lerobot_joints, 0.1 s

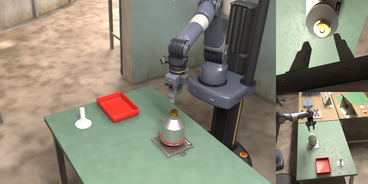R joints -16 38 60 0 81 97, 570 150 249, 0 0 -100, -99 -16 0, 47. Torso joints 471. Camera 1508 890 990, -60 -61 -52, -72 70 0
{"j1.pos": -16.3, "j2.pos": 38.2, "j3.pos": 60.2, "j4.pos": 0.1, "j5.pos": 81.4, "j6.pos": 97.0, "grip.pos": 43, "t1.pos": 471.0}

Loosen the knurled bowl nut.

{"j1.pos": -16.2, "j2.pos": 38.8, "j3.pos": 63.1, "j4.pos": 0.1, "j5.pos": 77.7, "j6.pos": 119.2, "grip.pos": 43, "t1.pos": 471.0}
